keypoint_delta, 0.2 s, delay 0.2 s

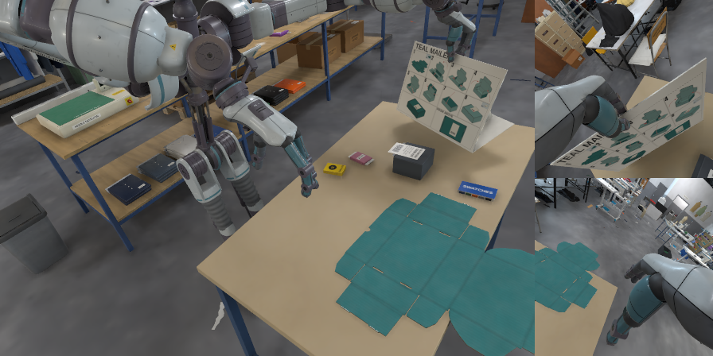R -40 415 564, 0 100 0, 74 0 -67, 119, tips 21 -14 152, 30 130 154, 6 130 155. L 604 521 1273, -15 99 -5, -94 -15 -30, 0, tips 22 -50 152, 29 -69 153, 5 -67 154. Base. Camera 1673, -10 60 80, 99 17 0

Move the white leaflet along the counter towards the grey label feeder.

R500500500 L501536500497500499497500499t500481492i500512495m501507496 B500500500
